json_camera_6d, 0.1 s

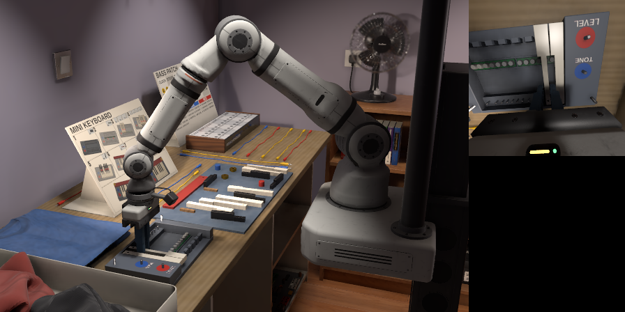R -229 226 1436, 0 95 32, -32 30 -90, 13. Base. Camera 718, 0 -95 -32
{"arm": {"position": [-0.229, 0.226, 1.436], "rotation": [0.947, 0.105, -0.305, -0.322, 0.301, -0.898], "gripper": 0.013}, "base": [0.000, 0.000, 0.000]}

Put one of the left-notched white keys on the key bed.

{"arm": {"position": [-0.229, 0.199, 1.429], "rotation": [0.947, 0.104, -0.305, -0.322, 0.301, -0.898], "gripper": 0.026}, "base": [0.000, 0.000, 0.000]}
